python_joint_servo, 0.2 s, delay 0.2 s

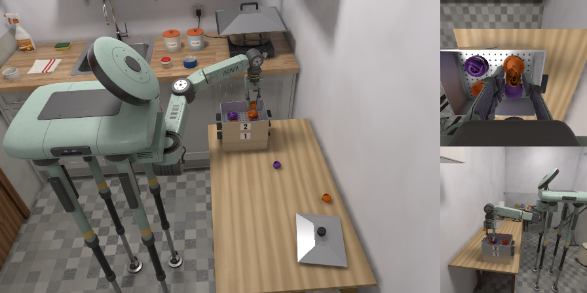R joints -86 107 83 70 78 102 103, 619 460 339, 0 4 -100, 100 1 0, 35. Torso joints 601. Base. Camera 428 -971 1311, 1 75 -66, 100 -5 -4
arm.servo_j([-1.499, 1.870, 1.442, 1.229, 1.367, 1.780, 1.794])
arm.gripper.move(0.035)
torso.move(0.601)
base.move(0.000, 0.000, 0.000)

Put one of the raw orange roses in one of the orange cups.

arm.servo_j([-1.510, 1.851, 1.454, 1.260, 1.384, 1.752, 1.781])
arm.gripper.move(0.033)
